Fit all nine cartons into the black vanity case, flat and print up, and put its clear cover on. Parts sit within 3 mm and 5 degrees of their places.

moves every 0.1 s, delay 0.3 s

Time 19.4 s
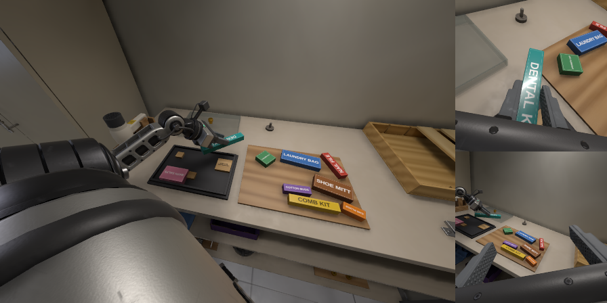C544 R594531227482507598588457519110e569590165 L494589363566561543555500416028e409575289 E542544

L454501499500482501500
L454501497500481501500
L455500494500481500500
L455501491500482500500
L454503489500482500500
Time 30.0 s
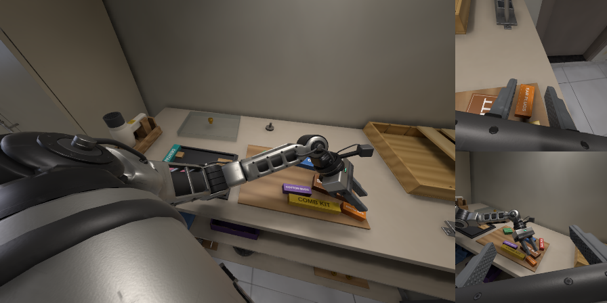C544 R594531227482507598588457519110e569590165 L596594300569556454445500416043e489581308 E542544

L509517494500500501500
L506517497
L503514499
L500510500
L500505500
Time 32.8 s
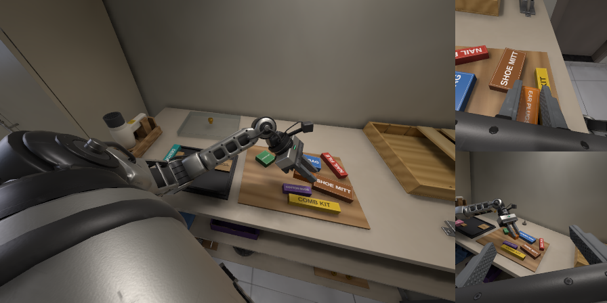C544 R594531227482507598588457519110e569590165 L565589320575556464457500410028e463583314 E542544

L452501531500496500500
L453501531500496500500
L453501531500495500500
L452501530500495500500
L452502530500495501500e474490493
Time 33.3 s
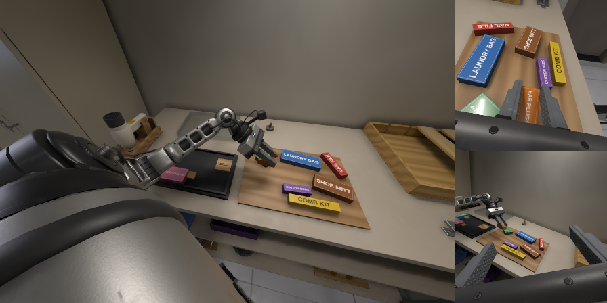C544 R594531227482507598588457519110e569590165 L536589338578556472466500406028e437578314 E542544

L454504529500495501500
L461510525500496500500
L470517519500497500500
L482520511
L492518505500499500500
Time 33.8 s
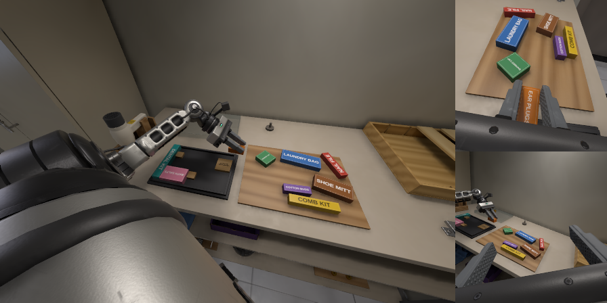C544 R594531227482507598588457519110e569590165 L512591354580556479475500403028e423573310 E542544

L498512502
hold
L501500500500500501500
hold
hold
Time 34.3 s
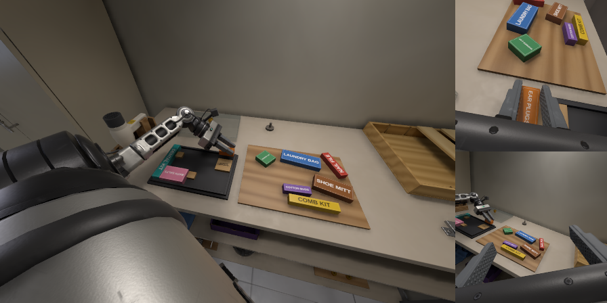C544 R594531227482507598588457519110e569590165 L507598357581556480476500403028e422574308 E542544

L499501499
L498502499499499500500
L498503499
L499504499
L500506500
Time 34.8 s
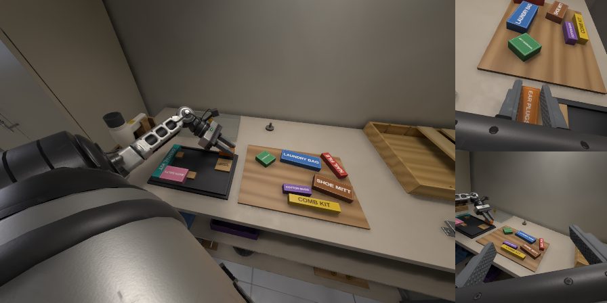C544 R594531227482507598588457519110e569590165 L507598357580557480477500403028e422574309 E542544

L500508500
L500508500
L499508500
L500508500
L501508500
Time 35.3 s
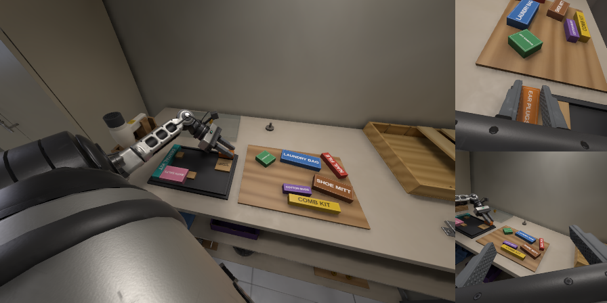C544 R594531227482507598588457519110e569590165 L507601357580556481477499403028e422575308 E542544

L501506500
L500504500
hold
hold
L500501500500500500529
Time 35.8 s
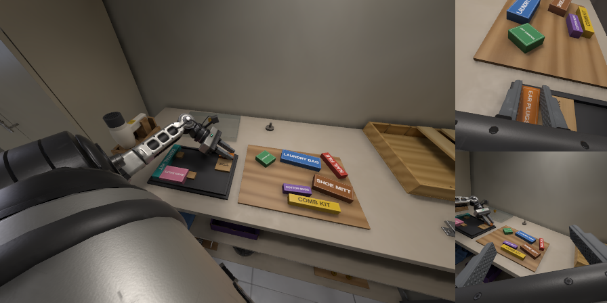C544 R594531227482507598588457519110e569590165 L507605357580556481477499403028e423576307 E542544

hold
L500501500
hold
L500498500
L500492500
L500486500
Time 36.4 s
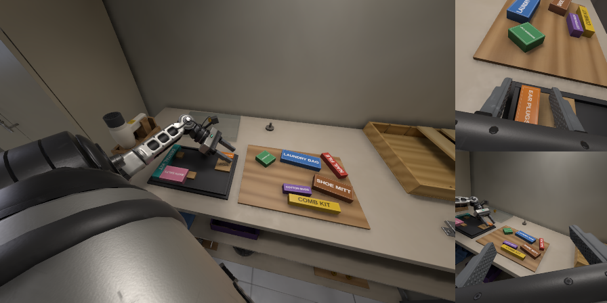C544 R594531227482507598588457519110e569590165 L507605357580556481477499403057e423576307 E542544

L500485500
L500487500
L500492500
hold
L500500500
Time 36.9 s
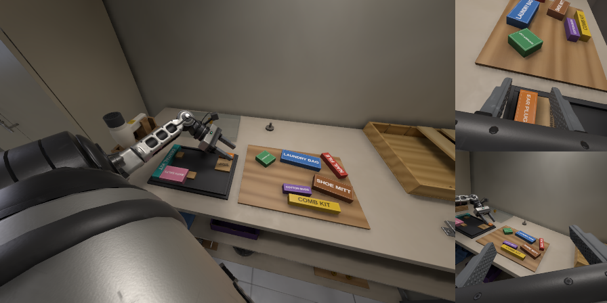C544 R594531227482507598588457519110e569590165 L507600357580556481477499403057e422575308 E542544

hold
L500499500500500500516
L503491499
L508483496500501500500e503499504
L519481492501502500500
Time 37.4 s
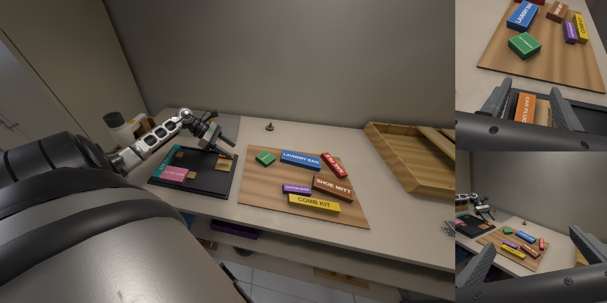C544 R594531227482507598588457519110e569590165 L507598357580556481477499403062e421574308 E542544

L531484487501503501500
L540489483500504501500
L545495480500504501500
L547500479500504500500
L548502479500504500500e534511508
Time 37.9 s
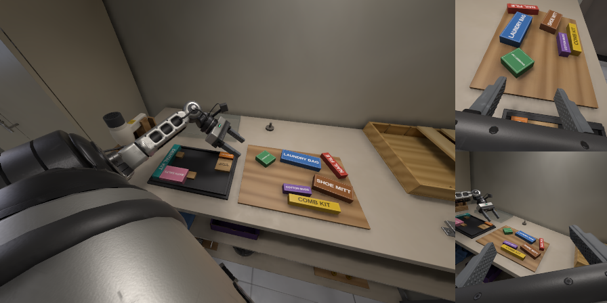C544 R594531227482507598588457519110e569590165 L519590351579557478473499404073e427574313 E542544

L548502480501504501500e537511506
L547502480501504501500
L547502480500504501500
L547503479500504501500
L548503479501504500500
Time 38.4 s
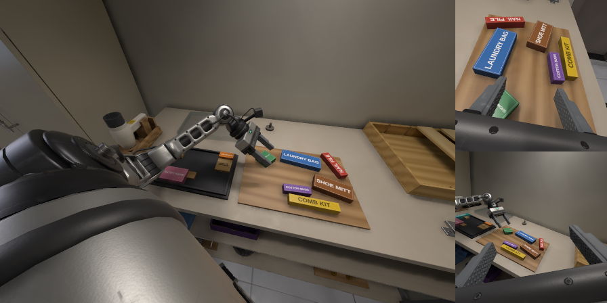C544 R594531227482507598588457519110e569590165 L544591340576559472466500406073e445579317 E542544

L547503480501503500500
L547502480500503501500e543501498
L547502480500504501500e545499496
L546503479501504501500
L544503480501504501500
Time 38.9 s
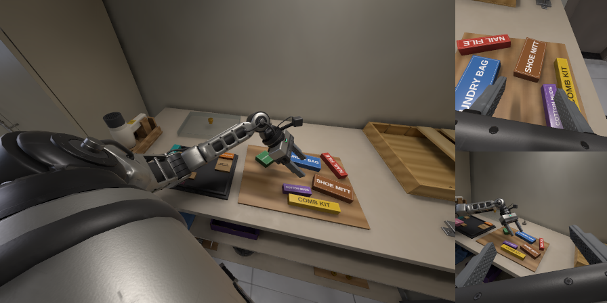C544 R594531227482507598588457519110e569590165 L567593330573560468460500408073e462580318 E542544

L539502483501503500500
L533501486501502500500
L525501489500501500500
L518501493
L509501497500500500500
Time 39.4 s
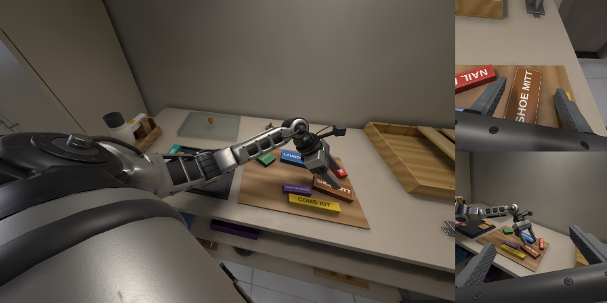C544 R594531227482507598588457519110e569590165 L590594320570561463453500412073e484577316 E542544

hold
hold
hold
hold
L504504497
L509509495
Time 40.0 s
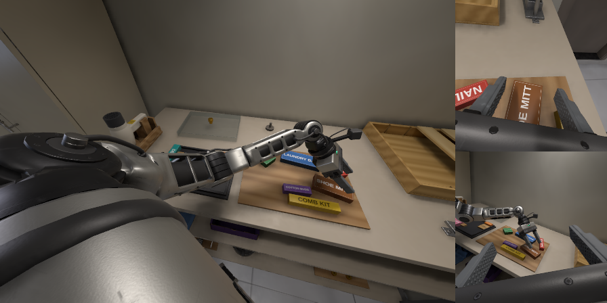C544 R594531227482507598588457519110e569590165 L597594317569562463453500412073e492575314 E542544

L513513493
L513516494
L511517495
L506516497
L503513499
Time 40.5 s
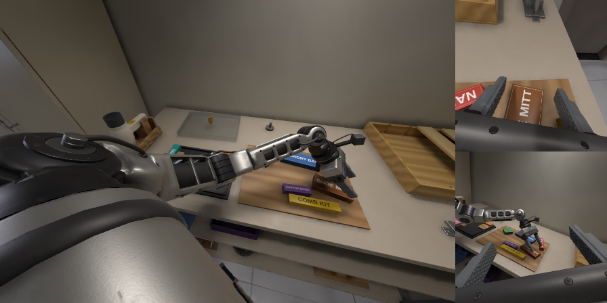C544 R594531227482507598588457519110e569590165 L601598315569561463453500412073e494575312 E542544

L501510499
L500506500
hold
hold
hold
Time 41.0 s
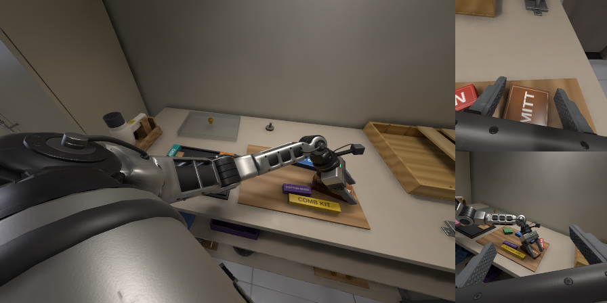C544 R594531227482507598588457519110e569590165 L603605314570562463453500412073e497575310 E542544

L500500500500500500483
hold
hold
hold
hold
hold
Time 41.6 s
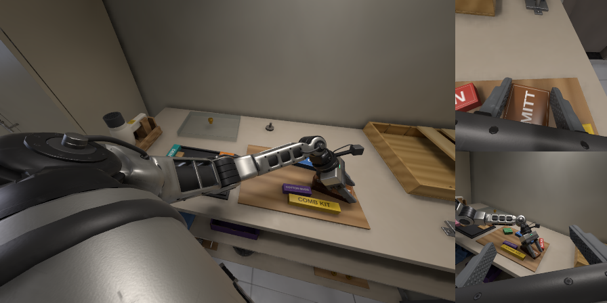C544 R594531227482507598588457519110e569590165 L603606314570561463453500412057e497575309 E542544

L500484500e501499501
L498468500
L488462503500499500500
L475469507500498500500
L461478510500498500500
L451488511500497500500
L446495513500497500500
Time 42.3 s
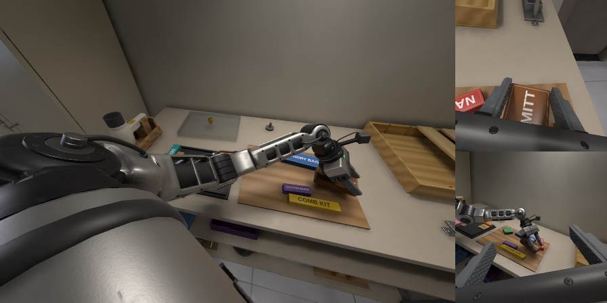C544 R594531227482507598588457519110e569590165 L600593315570562464454500411057e495574312 E542544

L445499513499497500500e451511503
L446500513499497500500e451509500
L446501513500497500500e450505499
L446500514500498500500
L445500514500498500500
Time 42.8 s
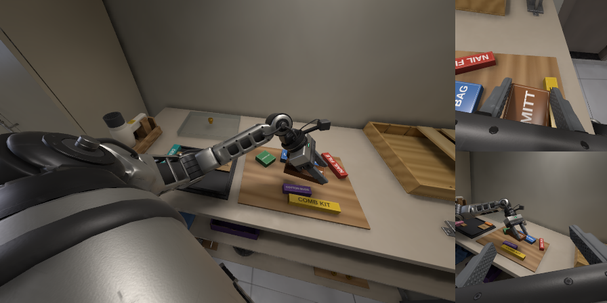C544 R594531227482507598588457519110e569590165 L570589322572561468460500409057e467581317 E542544

L445501513500497500500
L446501513500497500500
L446501514500497500500e451489488
L445500514499497500500e453488485
L445500514499497500500e455485482
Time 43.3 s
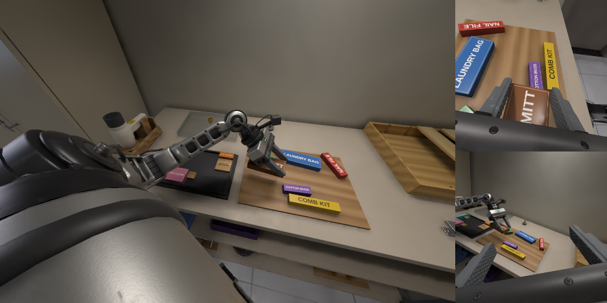C544 R594531227482507598588457519110e569590165 L541589329574562472465500406057e439578315 E542544

L445501514500497500500e458484480
L445501514500497500500e464487477
L445501514500497500500
L445501514500497500500
L445501514500497500500
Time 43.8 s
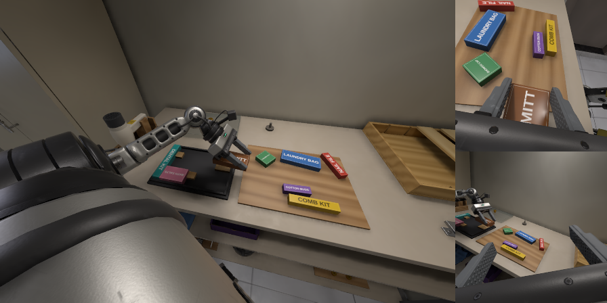C544 R594531227482507598588457519110e569590165 L515589335575561476469500405057e419572308 E542544

L445502514500497500500
L447505514500497500500
L455512512500497500500
L465518509500497500500
L478521506
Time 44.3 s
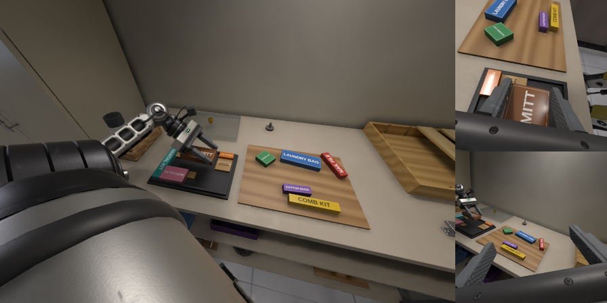C544 R594531227482507598588457519110e569590165 L486589342576561480474500403057e407569294 E542544

L490519503
L497511501
L499504500
hold
hold
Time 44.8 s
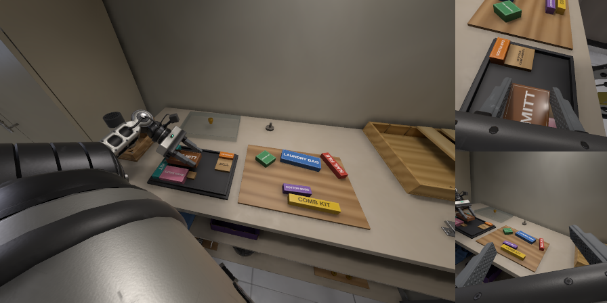C544 R594531227482507598588457519110e569590165 L474598345577561482477500403057e405570288 E542544

L500500501
L500501501499499501500
L500503501
L500504500500500500500
L500506500
L500508499
L500508499
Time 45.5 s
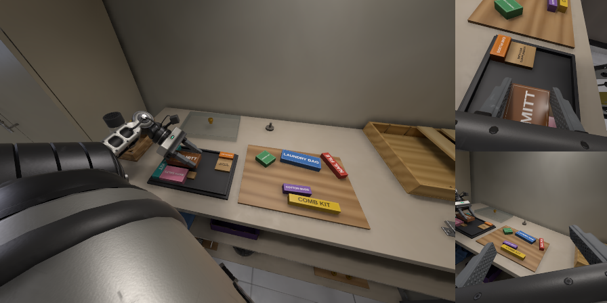C544 R594531227482507598588457519110e569590165 L473599346577562482478499402057e405570288 E542544

L500508499
L499508500
L499507500
L499506500
L500504500
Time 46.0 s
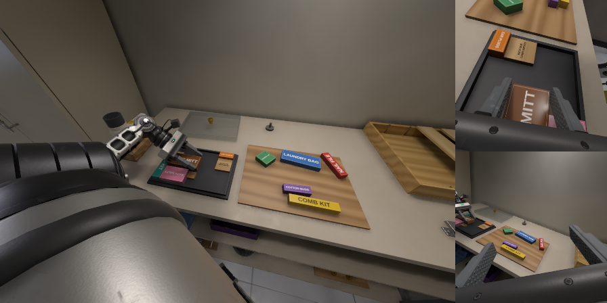C544 R594531227482507598588457519110e569590165 L474602345577561482478500402057e405571288 E542544

L500502500
hold
hold
L500500500500500500529
hold
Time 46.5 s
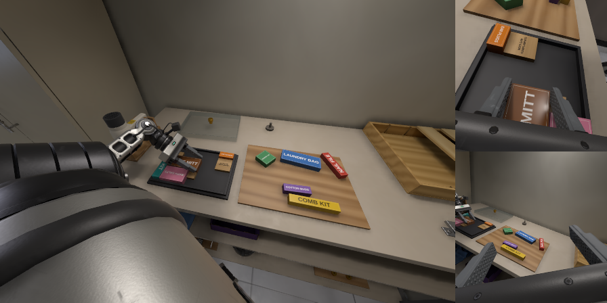C544 R594531227482507598588457519110e569590165 L473605345577561482478500402057e406572287 E542544

hold
hold
L500499500
L500492500
L500485500
L500485500
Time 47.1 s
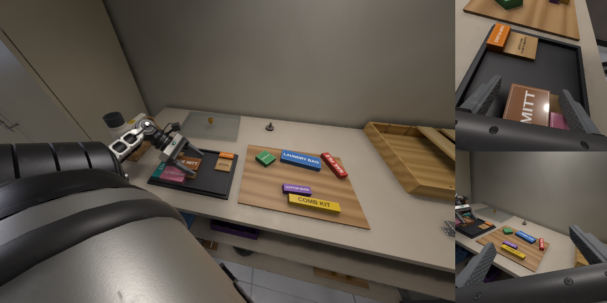C544 R594531227482507598588457519110e569590165 L473605345577561482478500402086e406572287 E542544

L500488500
L500493500
hold
hold
hold
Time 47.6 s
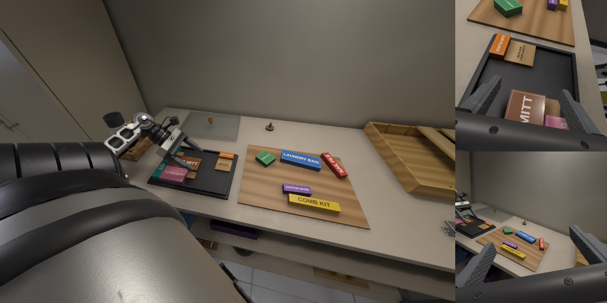C544 R594531227482507598588457519110e569590165 L473599345577562482478500402086e405570288 E542544

L504490499500503501516
L510481497500507501500
L522479494501513502500
L532485491501517502500
L538491490501519502500
L539496489501520503500e518489539
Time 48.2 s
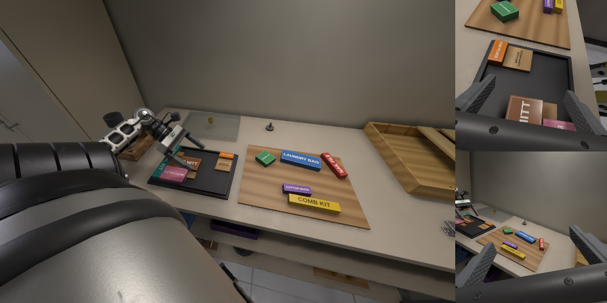C544 R594531227482507598588457519110e569590165 L475595345575562479473500404102e405568291 E542544

L539499489502520503500e524493538
L538502490502519502500
L538503491502519502500
L539503491502519501500
L539503491503519501500
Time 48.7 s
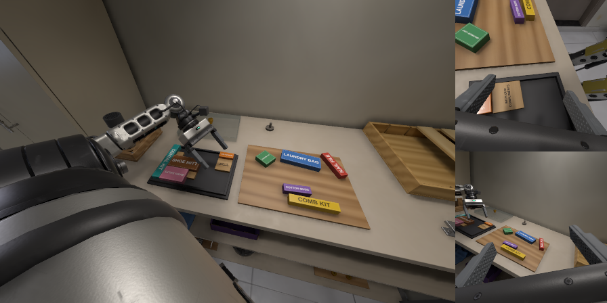C544 R594531227482507598588457519110e569590165 L496590339559567455439499421102e416562314 E542544

L539502490503519501500
L539502491503519502500e551503519
L539502491503519502500e550494520
L539502492503520501500e548488519
L538502491503520500500e549486516
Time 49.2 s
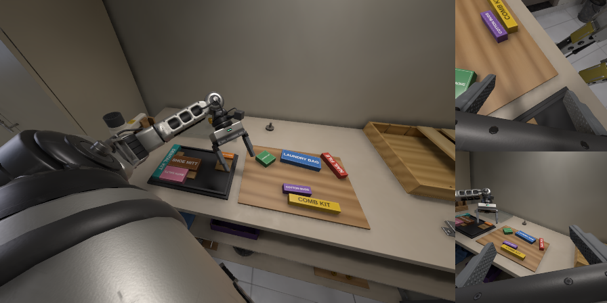C544 R594531227482507598588457519110e569590165 L517592333537571440415500447102e442567326 E542544

L538502492503519500500e550483512
L538502492503519500500e552480508
L538503493504519500500e555480503
L538503492504519500500e556479497
L538503493503518500500e557477491
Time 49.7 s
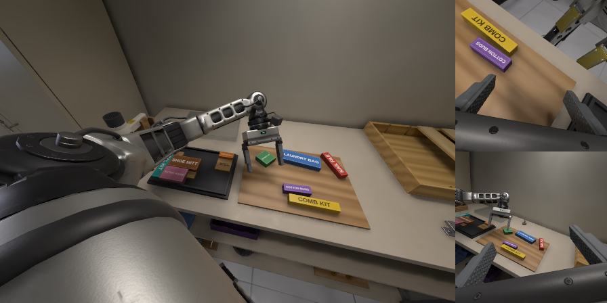C544 R594530227482507598588457519110e570590165 L535593329515574435403500477102e463561333 E542544

L535502494503516500500
L528502495503511500500
L521501496502505499500
L511501498
L503501500500500500500
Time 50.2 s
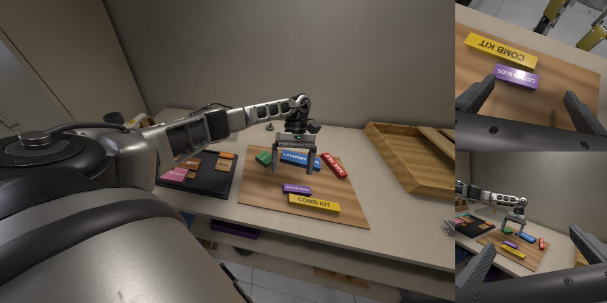C544 R594531227482507598588457519110e569590165 L555594326492578438401500511102e494550330 E542544

hold
hold
L500504495
L499508490
L497513487
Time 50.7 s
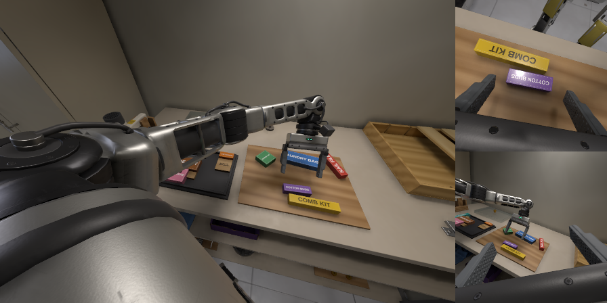C544 R594531227482507598588457519110e569590165 L560595324490579439401500516102e502547326 E542544

L497515487500499499500
L498517490
L499516494
L499513497
L500510499
